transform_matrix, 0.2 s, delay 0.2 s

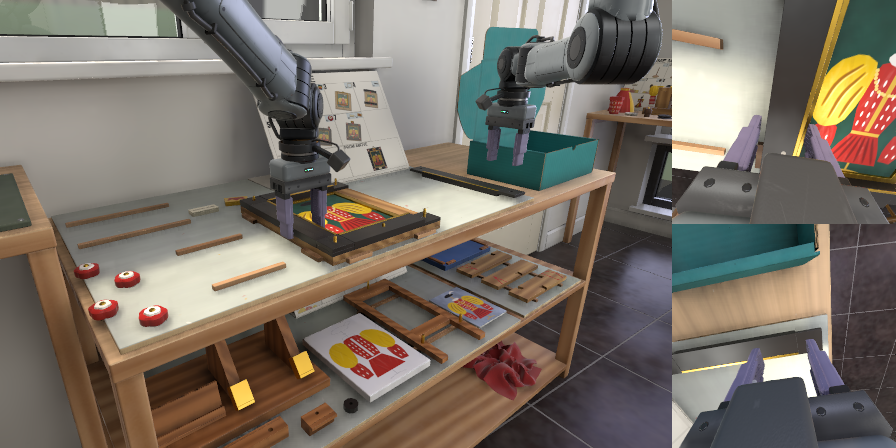R 370 -269 92, 0 0 -100, -82 -58 0, 57. L 96 201 38, 0 0 -100, 58 -82 0, 57. Base. Camera -636 174 326, 93 -4 -36, -5 -100 -1
right matrix: 0.578 -0.816 -0.001 0.370 -0.816 -0.578 0.002 -0.269 -0.002 0.000 -1.000 0.092; gripper: 0.057
left matrix: 0.816 0.578 -0.002 0.096 0.578 -0.816 -0.002 0.201 -0.003 0.000 -1.000 0.038; gripper: 0.057
base: 0.000 0.000 0.000

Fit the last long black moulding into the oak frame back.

right matrix: 0.578 -0.816 0.000 0.370 -0.816 -0.578 0.000 -0.269 0.000 0.000 -1.000 0.092
left matrix: 0.816 0.578 -0.002 0.096 0.578 -0.816 -0.003 0.202 -0.003 0.001 -1.000 0.046
